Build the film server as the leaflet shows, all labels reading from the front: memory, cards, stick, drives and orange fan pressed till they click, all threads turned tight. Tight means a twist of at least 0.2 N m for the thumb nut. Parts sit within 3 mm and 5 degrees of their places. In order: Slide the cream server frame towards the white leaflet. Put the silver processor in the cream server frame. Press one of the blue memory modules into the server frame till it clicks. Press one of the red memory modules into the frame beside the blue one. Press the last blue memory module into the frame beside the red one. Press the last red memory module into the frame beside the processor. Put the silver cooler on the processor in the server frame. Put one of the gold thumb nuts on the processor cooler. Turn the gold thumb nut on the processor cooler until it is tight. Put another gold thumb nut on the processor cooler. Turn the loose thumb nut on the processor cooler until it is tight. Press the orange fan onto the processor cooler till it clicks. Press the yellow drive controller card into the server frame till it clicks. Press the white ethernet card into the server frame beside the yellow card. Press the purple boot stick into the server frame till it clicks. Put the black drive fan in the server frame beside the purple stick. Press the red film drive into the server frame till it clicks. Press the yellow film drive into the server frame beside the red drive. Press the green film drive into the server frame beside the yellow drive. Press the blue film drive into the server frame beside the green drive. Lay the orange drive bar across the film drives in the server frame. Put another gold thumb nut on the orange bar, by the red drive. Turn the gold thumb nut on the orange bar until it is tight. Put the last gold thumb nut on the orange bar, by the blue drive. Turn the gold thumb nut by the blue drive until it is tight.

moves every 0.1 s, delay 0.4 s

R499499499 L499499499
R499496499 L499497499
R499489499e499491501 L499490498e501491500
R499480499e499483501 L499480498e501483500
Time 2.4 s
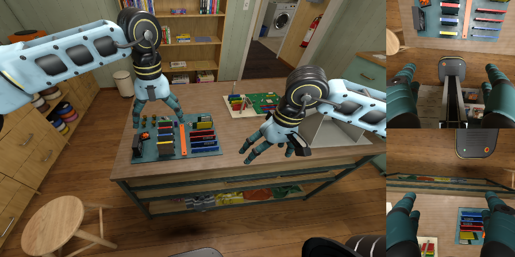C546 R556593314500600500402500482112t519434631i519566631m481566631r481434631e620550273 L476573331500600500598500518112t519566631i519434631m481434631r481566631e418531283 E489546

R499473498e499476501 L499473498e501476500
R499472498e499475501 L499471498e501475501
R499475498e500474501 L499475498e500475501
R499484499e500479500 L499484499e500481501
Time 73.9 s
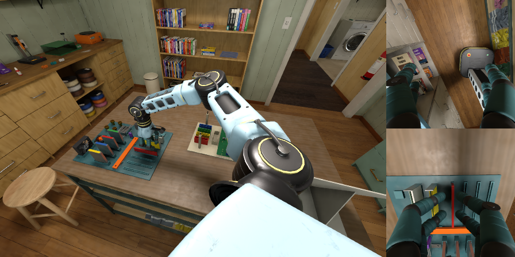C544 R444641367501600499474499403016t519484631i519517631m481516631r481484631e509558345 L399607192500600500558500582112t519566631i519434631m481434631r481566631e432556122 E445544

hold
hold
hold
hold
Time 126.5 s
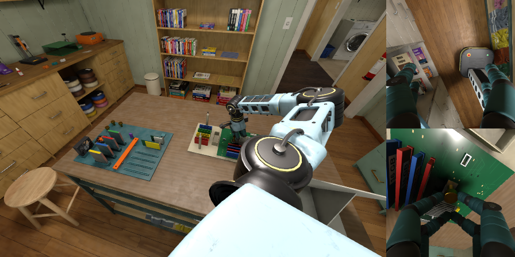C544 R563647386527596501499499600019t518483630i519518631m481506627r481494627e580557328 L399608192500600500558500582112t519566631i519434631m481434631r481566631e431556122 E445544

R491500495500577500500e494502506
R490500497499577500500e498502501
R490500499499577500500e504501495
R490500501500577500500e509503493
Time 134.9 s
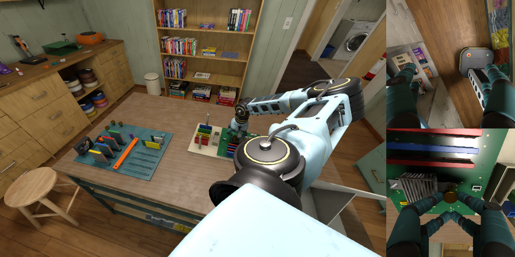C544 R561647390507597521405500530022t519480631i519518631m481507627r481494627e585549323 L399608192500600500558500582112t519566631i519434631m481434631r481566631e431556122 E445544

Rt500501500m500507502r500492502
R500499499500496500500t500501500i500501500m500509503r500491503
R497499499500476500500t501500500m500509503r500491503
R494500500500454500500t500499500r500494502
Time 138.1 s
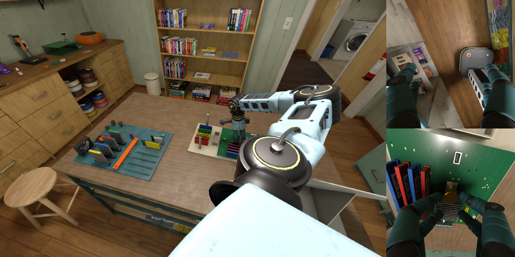C544 R564647386523597501499500600024t519481631i519520631m481520631r481480631e581556327 L399608192500600500558500582112t519566631i519434631m481434631r481566631e431557122 E445544

R498500492500563500500t500510497i500486496m500491496r500509496
R496499492500570500500t500514495i500479492m500484493r500516493e491504507
R494499492500572500500i500479492e494505506
R493499493500572500500t500513495i500479492r500510496e497504502
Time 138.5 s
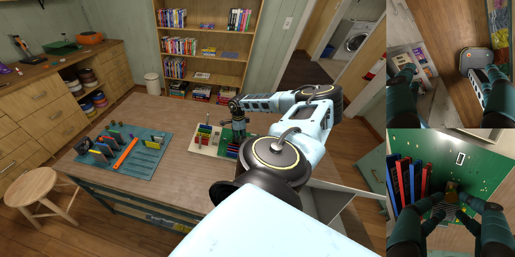C544 R564647386522597498511500599024t519481631i519521631m481515631r481485631e580556328 L399608192500600500558500582112t519566631i519434631m481434631r481566631e431556123 E445544

R492499494500572500500
R491499496500572500500
R491499497500572500500
R491499499500573500500e507501493
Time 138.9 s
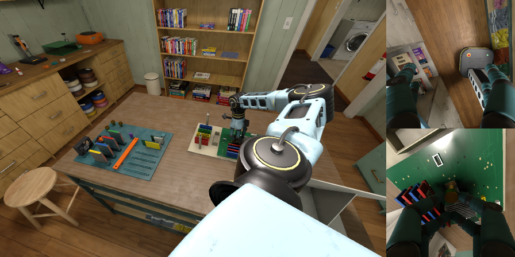C544 R562647383514597483579500562019t519484631i519519631m481506627r481494627e578557330 L399608192500600500558500582112t519566631i519434631m481434631r481566631e431557122 E445544

R491499500500573500500e511500488
R492499502500572501500e513500486
R493499503500572501500e513498487
R494499504500572501500e514497484
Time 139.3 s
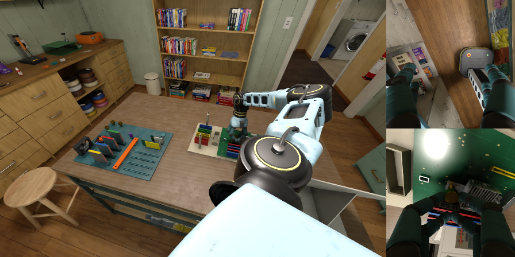C544 R559647382497598478599500483019t519484631i519519631m481506627r481494627e579557329 L399608192500600500558500582112t519566631i519434631m481434631r481566631e431556122 E445544

R495499505501572500500e514495484
R497499506501572500500e512493487
R498499507501573500500e510492488
R500499507501573501500
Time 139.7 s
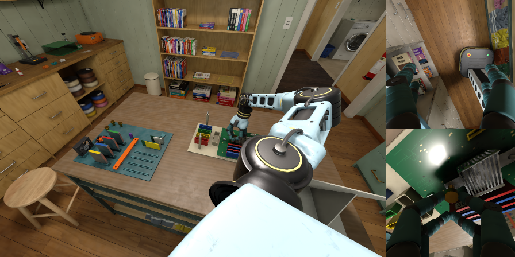C544 R556647384481598488553500415019t519484631i519519631m481506627r481494627e583557324 L398608191500600500558500582112t519566631i519434631m481434631r481566631e431556122 E445544

R502499506501573501500
R503499506501572501500
R504499504501572501500e498488502
R505499503501572501500e497491503
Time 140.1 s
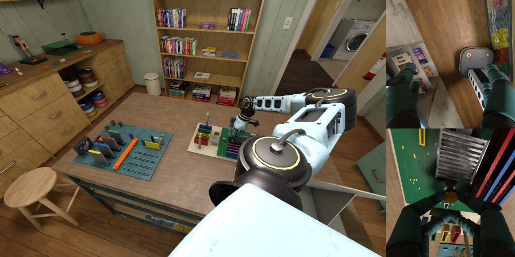C544 R556647388480598506472500404019t519483631i519518631m481506627r481494627e586554320 L398608192500600500558500582112t519566631i519434631m481434631r481566631e431556122 E445544

R506499501501572501500e496496505
R506499500501569500500t500511496i500486494m500494497r500506497
R504499500501552500500t500504499i500495498m500498499r500502499
R502499500501532500500t500499500i500501500m500501500r500499500
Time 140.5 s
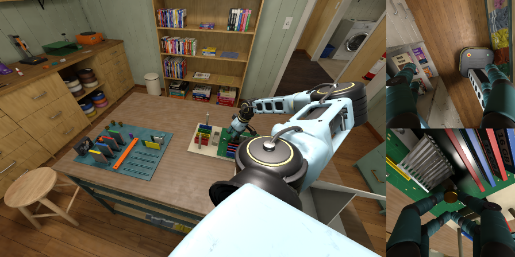C544 R558647390491598520410501457019t518483631i519517631m481506627r481494627e586550321 L399608192500600500558500582112t519566631i519434631m481434631r481566631e431557122 E445544

Rt500497500i500503500m500503500r500497500
R500499500501505500500t500496499i500505500m500505500r500495500
Rt500496499i500506500m500510502r500489502
Rt500496500i500503500m500511503r500488503
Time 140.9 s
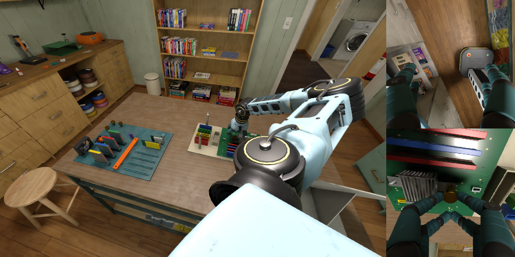C544 R561647390506598521404500527020t518481631i519518631m481507627r481494627e584549323 L399608192500600500558500582112t519566631i519434631m481434631r481566631e431556122 E445544

R500499499500500500500t500499500m500510503r500490503
Rt500501500m500507502r500493502
R498499499500487500500
R495499500500465500500
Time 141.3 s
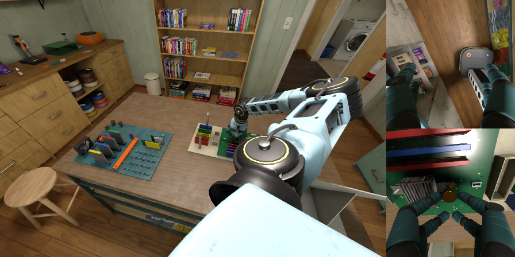C544 R561647390508597521406500535030t518477631i519523631m481514628r481486628e584549323 L399608192500600500558500582112t519566631i519434631m481434631r481566631e431556122 E445544

R493499499500444500500e506502493
R492499499500432500500e506505493
R492499497500428500500e506508493
R492500495500426500500e504509495
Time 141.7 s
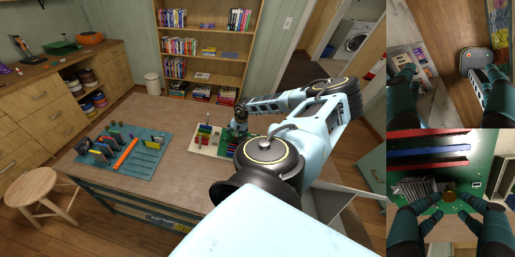C544 R560647390506597522404500528031t518477631i519523631m481522631r481478631e585549323 L399608192500600500558500582112t519566631i519434631m481434631r481566631e431556122 E445544

R493499494500426500500e501512500
R495500492500426500500e500513502
R496499491500426500500e495513505
R497499490500426501500e493510508
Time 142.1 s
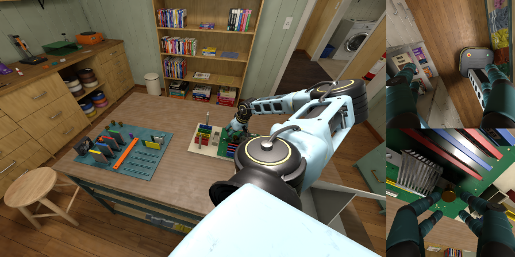C544 R557647390490598519411500454031t518477631i519523631m481522631r481478631e586551320 L399608192500600500558500582112t519566631i519434631m481434631r481566631e431556123 E445544

R499499490500425501500e490509512
R502499491500426501500e488507514
R503499491500426500500e487506515
R505499492500426500500e487502513
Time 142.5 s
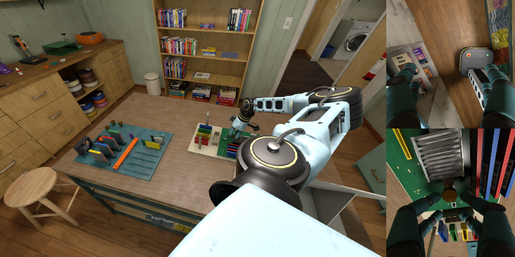C544 R555647387479598505476500403031t518477631i519523631m481522631r481478631e585555322 L399608192500600500558500582112t519566631i519434631m481434631r481566631e431556122 E445544

R507499493500426500500e487501513
R508499495500426500500e489500510
R509499496500426500500e491501509
R510500498500426500500e494500506
